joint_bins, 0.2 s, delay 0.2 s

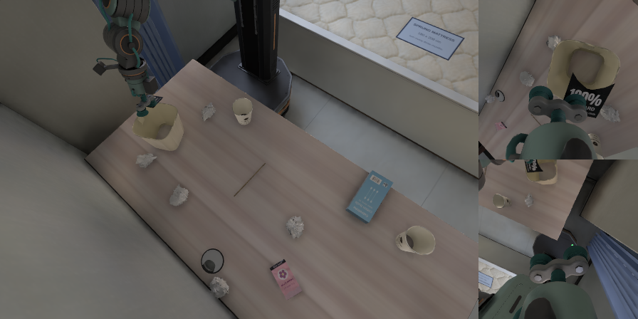R joints 150 6 66 87 63 -61 141, 455 5 441, 2 16 -99, 61 -78 -11, 40. L joints 140 -13 -5 96 -1 -26 123, 635 230 203, 32 17 -93, -84 -40 -36, 0. Torso joints 586. Camera 729 741 780, -22 -32 -92, -65 75 -10

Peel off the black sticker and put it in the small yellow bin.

128 128 128 128 128 128 128 255 128 127 128 127 128 127 129 0 128
